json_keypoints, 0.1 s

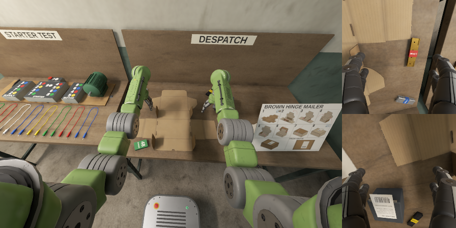R 641 -253 910, -5 -15 -99, 32 94 -15, 126, tips 18 -74 147, 18 74 147, -18 74 147, -18 -74 147. L 666 235 914, 0 20 -98, 1 98 20, 126, tips 18 74 147, 18 -75 147, -18 -73 147, -18 74 147. Base. Camera 111 3 1562, 60 3 -80, 5 -100 0
{"right": {"points": [646.3, -235.7, 1028.8, 617.6, -321.7, 921.4, 664.0, -184.9, 899.1], "thumb": [18.4, -74.0, 146.6], "index": [18.4, 73.9, 147.0], "middle": [-18.4, 73.6, 146.5], "ring": [-18.4, -73.8, 146.7]}, "left": {"points": [665.2, 210.1, 1031.4, 666.4, 306.0, 928.7, 664.9, 163.0, 899.0], "thumb": [18.4, 74.0, 146.6], "index": [18.4, -74.5, 146.6], "middle": [-18.4, -73.5, 146.6], "ring": [-18.4, 74.0, 146.6]}, "base": [0.0, 0.0, 0.000]}

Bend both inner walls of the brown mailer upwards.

{"right": {"points": [620.4, -279.6, 1009.2, 599.4, -367.6, 901.7, 633.5, -227.3, 879.4], "thumb": [18.4, -73.8, 146.7], "index": [18.4, 74.3, 146.9], "middle": [-18.4, 74.4, 146.6], "ring": [-18.4, -73.6, 146.7]}, "left": {"points": [635.4, 256.0, 1010.4, 636.4, 350.9, 906.8, 635.0, 207.6, 878.5], "index": [18.4, -74.2, 146.1], "middle": [-18.4, -73.5, 146.4], "ring": [-18.4, 74.1, 146.5]}}
